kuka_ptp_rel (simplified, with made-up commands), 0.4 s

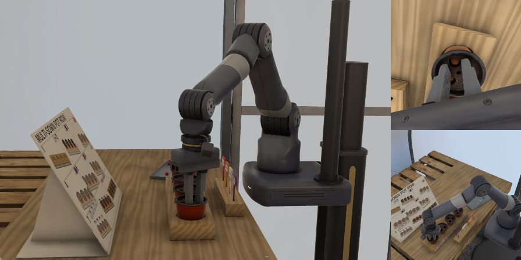R joints -54 51 60 0 69 -64, 392 463 87, 1 0 -100, 88 48 1, 20. Torso joints 514. Base. Camera 501 1541 447, -10 -98 -18, -100 10 2

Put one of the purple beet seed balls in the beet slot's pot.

PTP_REL {A1 1.09, A2 -5.62, A3 2.85, A4 0.02, A5 2.75, A6 -1.11}
